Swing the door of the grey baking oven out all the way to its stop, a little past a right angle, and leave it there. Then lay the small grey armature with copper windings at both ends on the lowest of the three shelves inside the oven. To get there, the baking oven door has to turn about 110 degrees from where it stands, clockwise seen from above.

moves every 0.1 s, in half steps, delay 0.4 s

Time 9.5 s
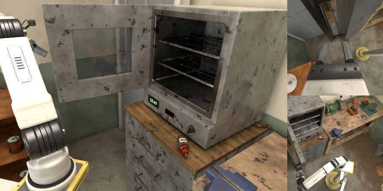C527 R389562471577559525532500405039

R563528455498470504500
R574524479498470504500
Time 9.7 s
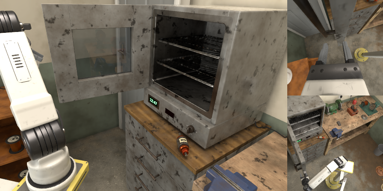C527 R389564465575559530538499407039

R574520503498470502500
R562514523498470502500
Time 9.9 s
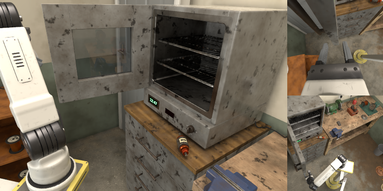C527 R392567455570560539549500413039

R543508539498472502500
R521504548498476500500
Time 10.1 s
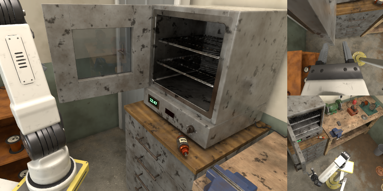C527 R397570451566560545556500417039

R503500558500480498500
R485498570504478498500
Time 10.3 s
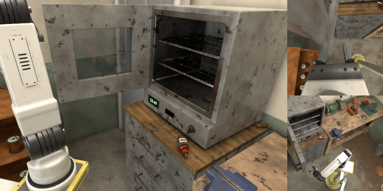C527 R407573450558562553567500426039

R475498580506476498500
R471500586506474498500
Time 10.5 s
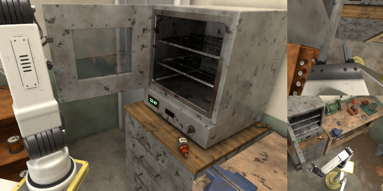C527 R412574454551563559575500434039

R471500584504476498500
R477500570504480498500
